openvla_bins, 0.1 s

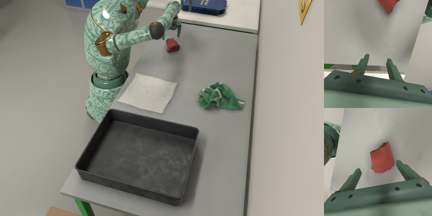R 61 -486 1803, -4 65 76, 93 -25 26, 100. L 169 -701 1869, -1 70 72, -89 -33 31, 50. Base. Camera 1063, 1 -69 -72

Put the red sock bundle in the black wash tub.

129 126 133 128 127 127 233 129 126 129 128 130 130 116 128 128 128
